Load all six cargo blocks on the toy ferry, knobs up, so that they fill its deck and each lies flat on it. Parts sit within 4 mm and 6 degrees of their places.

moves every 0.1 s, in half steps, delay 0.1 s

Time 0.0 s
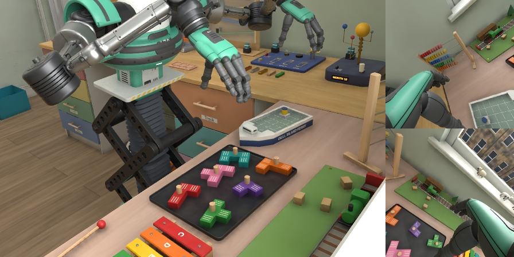C527 R509572439499600500575501433096t515488623i521606624m504606625r487607622l472604602e414559444 L571576530500600500426499567096t515512623i521394624m504394625r488393622l472396602e558568620

hold
B499497500
B498488500
B495476500
B493465500
B491457500
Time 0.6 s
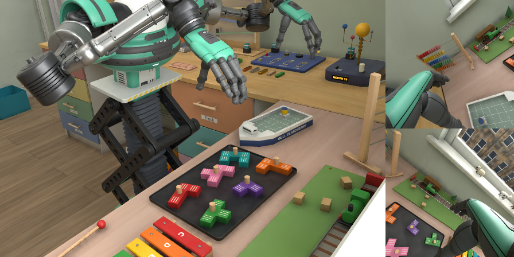C527 R505571436498600500575501433096t515488623i521606624m504606625r487607622l472604602e410559441 L568576527499600500426499567096t515512623i521394624m504394625r488393622l472396602e554568618

B490451500
B489449500
B489451499
B491457499
B493465500
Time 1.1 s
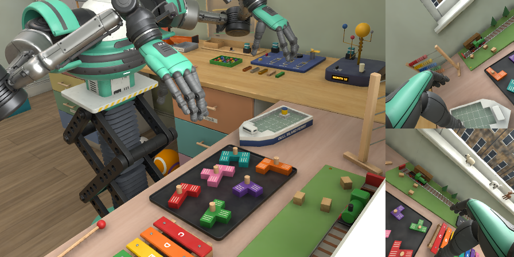C527 R483572420499600500574501433096t515488623i521606624m504606625r487607622l472604602e390559427 L546576510500600501426499567096t515512623i521394624m504394625r488393622l472396602e534568603

B495474500
B497486500
hold
hold
hold
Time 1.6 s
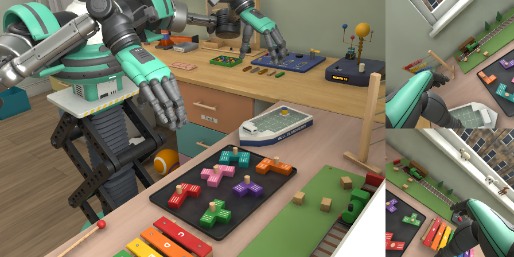C527 R475572414499600500574501433096t515488623i521606624m504606625r487607622l472604602e381559420 L538576505500600501426500567096t515512623i521394624m504394625r488393622l472396602e525568596

hold
R496500496
hold
hold
hold
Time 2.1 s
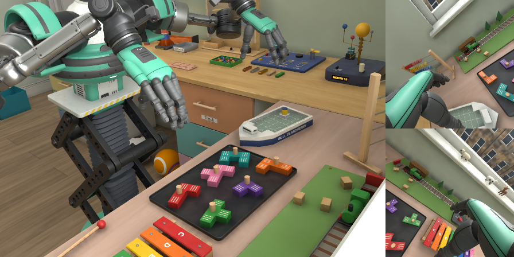C527 R476572415499600500574501433096t515488623i521606624m504606625r487607622l472604602e381559420 L539576505500600501426499567096t515512623i521394624m504394625r488393622l472396602e525568596

hold
Lr500502501
Li501500500m501500500r500525500l501510505
Li502500500m502500500r501555484l504540505
Lr502560458l507562484
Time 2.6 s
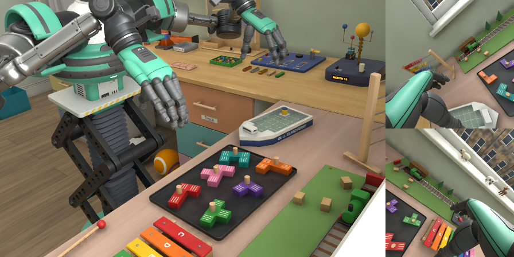C527 R476572415499600500574501433096t515488623i521606624m504606625r487607622l472604602e381559420 L539576505500600500426499567096t515512623i522394624m505394625r488408623l472401605e525568596

Li502500500r502539446l506552458
Lr501514461l503526456
Lr501502483l500504472
Lr501500495l500500492
L500500498t500497501i500506501m500503500l501499495
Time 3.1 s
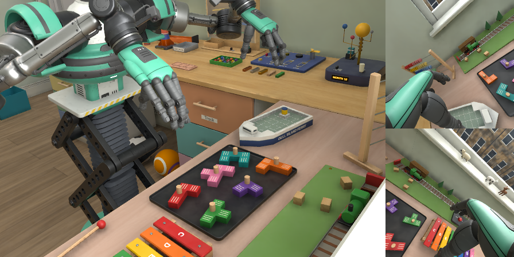C527 R476572415499600500574501433096t515488623i521606624m504606625r487607622l472604602e381559420 L539576505500600500426499567096t515512623i524395624m506394625r490460567l478462563e525568596

L497504494t500491501i500512501m500509500
L494512485500498500500t500489501i500514501m500512500
L491524471500494500500t500488500i500512500m500512500
L487536455500492500500t500489500i500511500m500512500
L481548440500492500500t500488500i500511500m500512500
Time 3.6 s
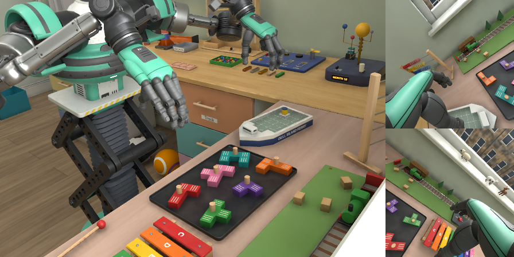C527 R476571415499600500574501433096t515488623i521606624m504606625r487607622l472604602e381559420 L538579501500600500424499565075t515499624i524411626m506407625r491460566l479461559e526570593

L478558428500492500500t500486500i500511500m500512500
L477562422500492498500t500488500i500512500m500512500
L475564420500492498500t500489500i500512500m500512500
L475562422498492498500t500490500i500511500m500512500
L475564422498492500500t500491500i500506500m500511500
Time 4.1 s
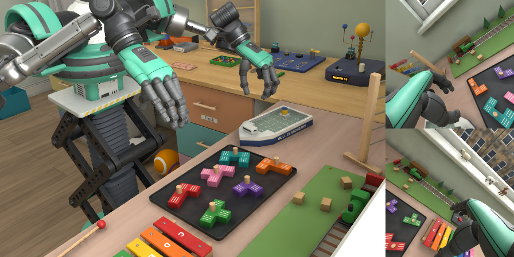C527 R476572415499600500574501433096t515488623i521606624m504606625r487607622l472604602e381559420 L532595482500600501420499559039t515481624i524429626m506426625r491460566l479461559e525578576

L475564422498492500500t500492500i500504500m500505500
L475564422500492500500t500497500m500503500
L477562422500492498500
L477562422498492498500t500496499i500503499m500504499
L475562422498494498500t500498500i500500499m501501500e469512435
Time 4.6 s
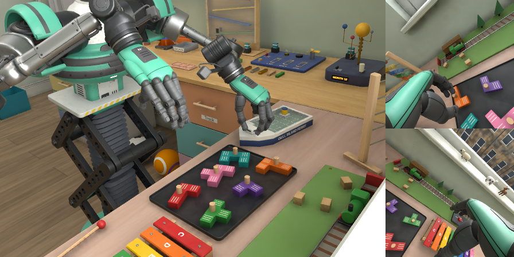C527 R476572415499600500574501433096t515488623i521606624m504606625r487607622l472604602e381559420 L527611462500600501415499553024t515474624i524435626m506434625r491460566l479461559e519585558

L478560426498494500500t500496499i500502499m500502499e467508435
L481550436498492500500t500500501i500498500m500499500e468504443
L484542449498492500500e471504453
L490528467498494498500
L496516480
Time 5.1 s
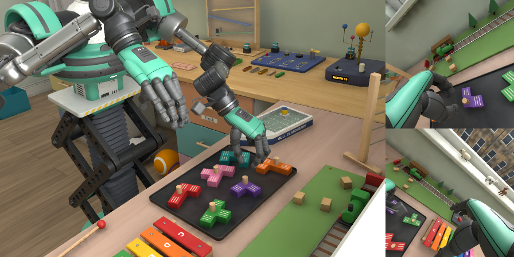C527 R476572415499600500574501433096t515488623i521606624m504606625r487607622l472604602e381558420 L522625446500600500412500548021t515471625i524435625m506435625r491460566l479461559e511587543

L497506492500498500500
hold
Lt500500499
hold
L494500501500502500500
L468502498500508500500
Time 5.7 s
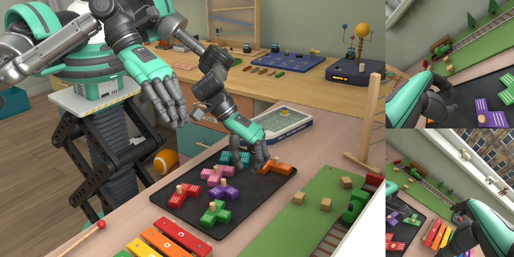C527 R476572415499600500574501433096t515488623i521606624m504606625r487607622l472604602e381558420 L521626444500600500412500547021t515471624i524435625m506435625r491460566l479461559e509587540

L439504495500514500500
L423506494500516500500
L427506494500516500500
L455504497
L484500500500504500500
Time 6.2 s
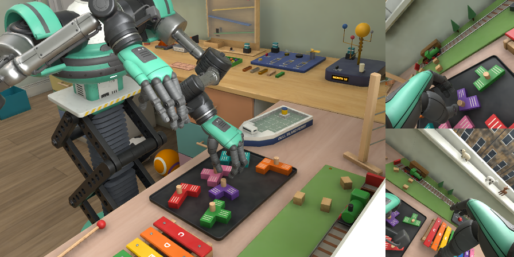C527 R476572415499600500574501433096t515488623i521606624m504606625r487607622l472604602e381558420 L506627442500600500418500557022t515471624i524435625m506435625r491460566l479461559e507590539

hold
hold
L500508500
L500518500502500500500t500498500i500501500m500502500
L498526500t500496500i500503500m500504500
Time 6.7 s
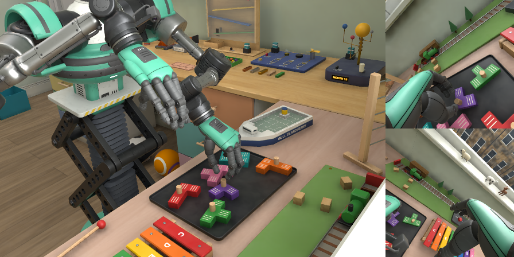C527 R476572415499600500574501433096t515488623i521606624m504606625r487607622l472604602e381558420 L505628443500600500418500558022t515471624i524435625m506435625r491460566l479461559e506590539

L500528500
L500524500t500497500i500503500m500504500
L500516500t500497500i500504500m500504500
L500508500t500497500m500504500
Lt500497500i500504500m500504500
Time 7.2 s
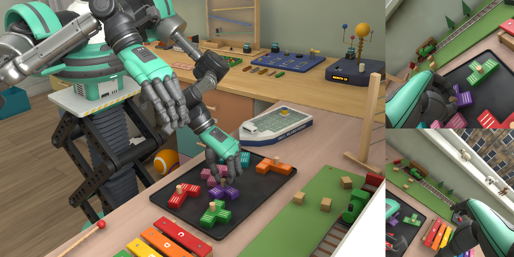C527 R476572415499600500574501433096t515488623i521606624m504606625r487607622l472604602e381558420 L505634443500600501418500558011t515467624i524439625m506441625r491460566l479461559e505592540

Lt500497500i500504500m500504500
Lt499501500i500504500m500502500
Lt500499500i499500500m500501500
L500498500t500494498i499501499m500502498r499500499l500500499
L500492500t501488497i499502499m500504498r499500497l500500497
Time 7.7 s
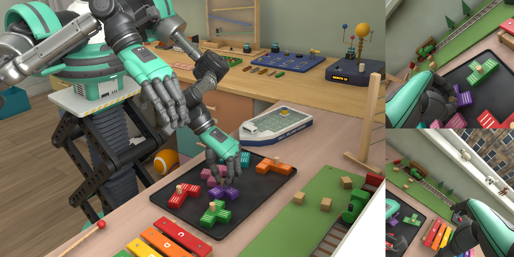C527 R476572415499600500574501433096t515488623i521606624m504606625r487607622l472604602e381558420 L505634443500600501418500558009t515466624i524442625m506444625r491460566l479461559e505592540

L500482500t501488496i499504498
L498468502i499505498m500505498r500500497e510486495
L500456502i499506498r500500497l501499498
L505446508500504500500t500491497l501499498
L512444515500512500500r500500497l501499498
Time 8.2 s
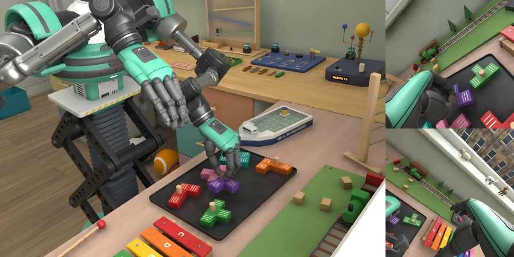C527 R476572415499600500574501433096t515488623i521606624m504606625r487607622l472604602e381558420 L505627443500600501418500558006t516463624i523441625m506444625r490460561l479460556e506590539

L525444529500524500500r500499497l500500498
L537450542500534500500
L553462561500538502500r500499497l500500498
L562474574500540502500e553484599
L569486579500540500500e546480608
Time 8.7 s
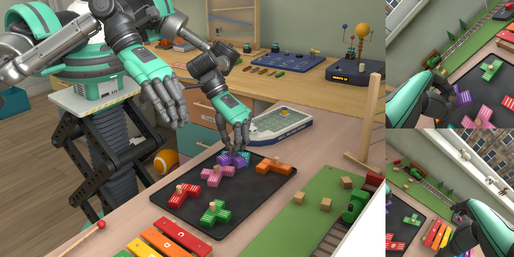C527 R476572415499600500574501433096t515488623i521606624m504606625r487607622l472604602e381558420 L514615453500600501435500576006t516464624i524442625m506444625r490459558l479460553e515587550

L569494579500540500500r500499499l500499499
L569500579500538500500
L569502581500538502500
L569500581500540502500r499498499l500499499
L569500579500540500500
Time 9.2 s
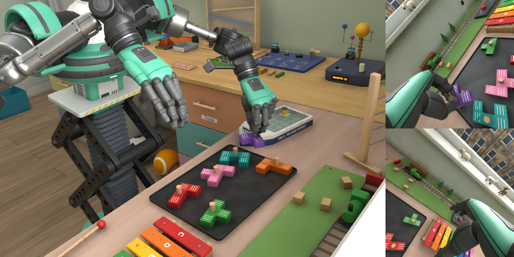C527 R476572415499600500574501433096t515488623i521606624m504606625r487607622l472604602e381558420 L531614474500600500465500594006t516464624i524442625m506444625r490458556l478459551e523581577

L569500579500540500500
L567500579502540500500
L567498579502540500500
L567500579500540500500
L567500581500540502500
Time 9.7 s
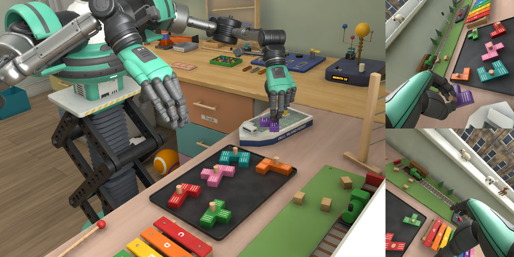C527 R476572415499600500574501433096t515488623i521606624m504606625r487607622l472604602e381558420 L549614494501600500500500600006t516464624i524442625m506444625r489457556l478458551e523574595

L567500579500540500500
L567502579500542500500
L567506579500542500500
L567506579500540500500e510490483
L565510575502540500500
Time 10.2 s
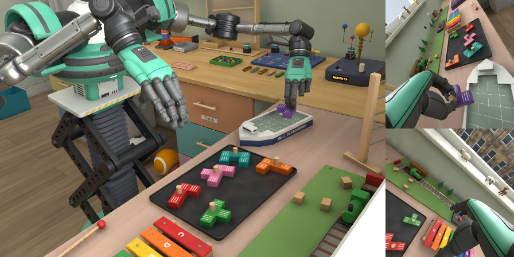C527 R476572415499600500574501433096t515488623i521606624m504606625r487607622l472604602e381558420 L566615515500600499534501594006t516464624i524442625m506444625r489457556l478458551e523572599

L558510566502540500500
L544512551502540500500
L530510535502530498500
L518506520502520498500
L507502509
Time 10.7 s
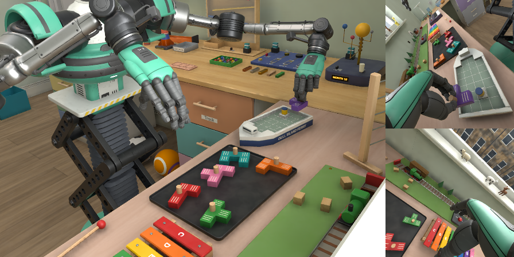C527 R476572415499600500574501433096t515488623i521606624m504606625r487607622l472604602e381558420 L578618529500600499561500579006t516464624i524442625m506444625r489457556l478458551e526570590

hold
hold
L500500500
L500502500500500502500
L504506502496506504500
L508512501495510507500
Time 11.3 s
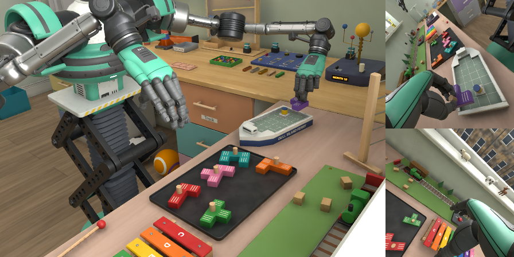C527 R476572415499600500574501433096t515488623i521606624m504606625r487607622l472604602e381558420 L579618529500600500563500578006t516464624i524442625m506444625r489457556l478458551e527570588

L506526501494508505500
L502540500
L500534500
L500520500
L500508500
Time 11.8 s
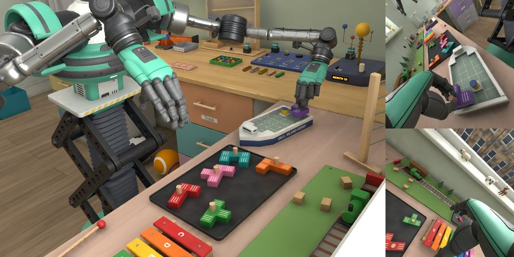C527 R476572415499600500574501433096t515488623i521606624m504606625r487607622l472604602e381558420 L580625530497600497567505574006t516464624i524442625m506444625r489457556l478458551e527571582

hold
hold
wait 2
L498500500500500502500
L498504500
L500508500500500502500
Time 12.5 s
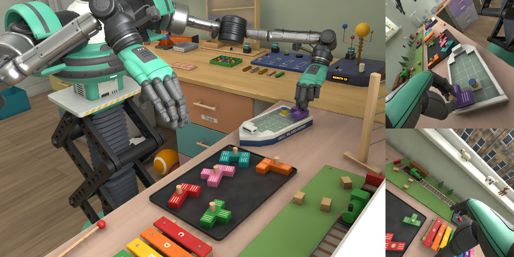C527 R476572415499600500574501433096t515488623i521606624m504606625r487607622l472604602e381558420 L580626530497600497566505575006t516464624i524442625m506444625r489457556l478458551e527572582

L502510500t499492497m499506497
L502510500
L500510500500498500500
L500510502
L500508502
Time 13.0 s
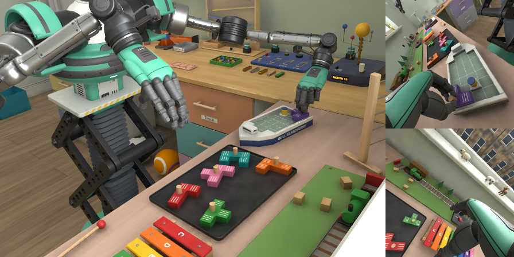C527 R476572415499600500574501433096t515488623i521606624m504606625r487607622l472604602e381558420 L580629529496600497566505575006t515464624i523442625m505445625r489457556l478458551e527572580

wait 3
Lt500495499i500502499m500502499
L500498500t500499500i500501500m500501500
Lt500501500i500499500m500499500
L500496500t500502500i500498500m500498500
L500492500t500502500i500498500m500498500
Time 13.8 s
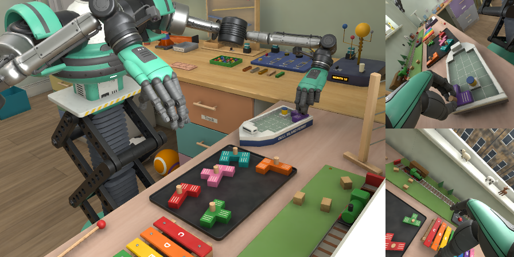C527 R476572415499600500574501433096t515488623i521606624m504606625r487607622l472604602e381558420 L580630530496600497566505575008t515465624i524441625m505444625r489457556l478458551e527572580

L500486500t500503500i500497500m500497500
L500476500t500504500i500495500m500493500r500502504l501502503
L500468500t500504500r500501503l500501503
L495466494m501495500r500502507l500501503
L490468485r500500504l501503504
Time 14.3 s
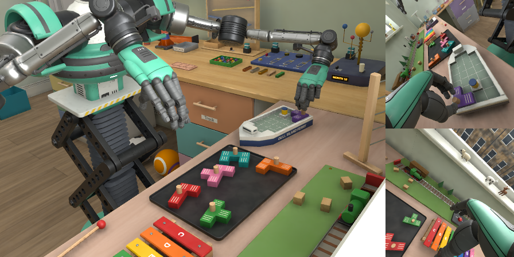C527 R476572415499600500574501433096t515488623i521606624m504606625r487607622l472604602e381558420 L580625529496600497566505575018t515470624i524436625m505437625r490458558l478459553e527571581

L478474466r500500504l501502504
L470480447502498498500r500500502
L458490428r500500502e498506500
L450494413502498498500r500500502l501500502
L445498405500498498500
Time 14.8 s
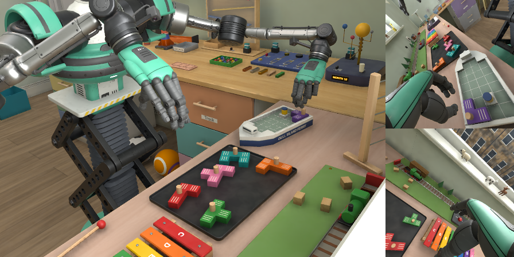C527 R476572415499600500574501433096t515488623i521606624m504606625r487607622l472604602e381558420 L574619519497600498565504576021t515471624i524435625m506435625r490459564l478461557e527572582

L443500402500498498500r500501501
L445502403500498498500
L445504403500496498500r500501501
L445510405
L443516406500498498500e494508448
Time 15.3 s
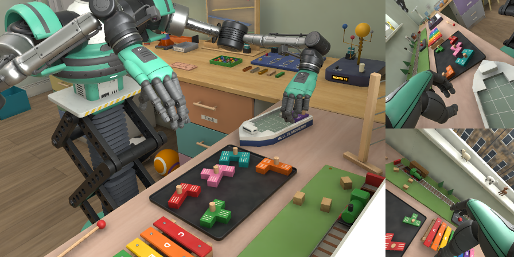C527 R476572415499600500574501433096t515488623i521606624m504606625r487607622l472604602e381558420 L560620494498600499564502577021t515471624i524435625m506435625r490459566l479461559e526575574

L445520403
L447520407500498498500
L453520419500498498500
L463518436502498498500
L475514458500498498500
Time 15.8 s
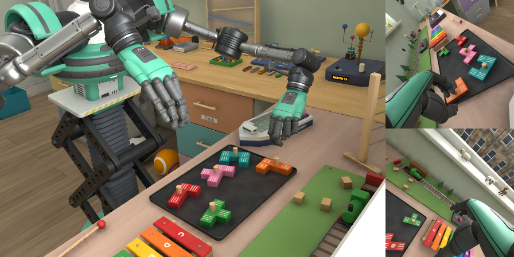C527 R476572415499600500574501433096t515488623i521606624m504606625r487607622l472604602e381559420 L547625471500600499562501578021t515471624i524435625m506435625r490460566l479461559e523577559

L485510475
L493504489
hold
hold
hold
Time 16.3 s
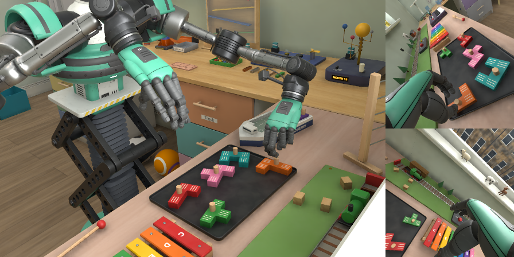C527 R476572415499600500574501433096t515488623i521606624m504606625r487607622l472604602e381559420 L543627464500600499562500579021t515471624i524435625m506435625r490460566l479461559e521578554

L502508502
L502518504t500499500i500502500m500502500
L502526502t500496500i500504500m500504500
L500528500
L500526500i500504500m500504500
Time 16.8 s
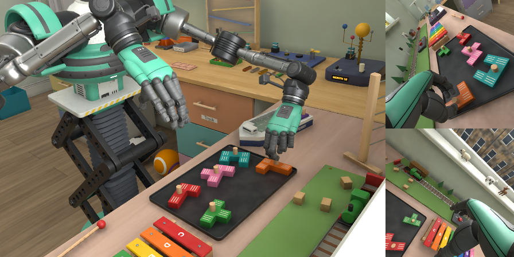C527 R476572415499600500574501433096t515488623i521606624m504606625r487607622l472604602e381559420 L544631464500600499562500579016t515469624i524438625m506438625r490460566l479461559e521579553

L500518500t500497500i500504500m500504500
Li500504500m500504500
L500502500t500497500i500504500m500504500
Lt500501500i500505500m500505500
Lt500499500i500501500m500501500
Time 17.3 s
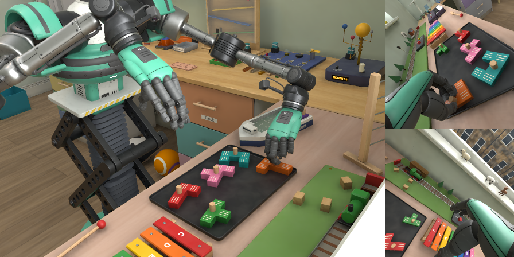C527 R476571415499600500574501433096t515488623i521606624m504606625r487607622l472604602e381559420 L544634464501600499562500579009t515466624i524443625m506443625r490460566l479461559e520580553

L500500502t500494498i499501499m500501499r500500499
Lt501489497i499502498m500502498r500500497l500500498
L500492502t501488496i499504498m499504498l501500497
L500482500i499505498r500500497
L500466500m499505498r500500497l501499497
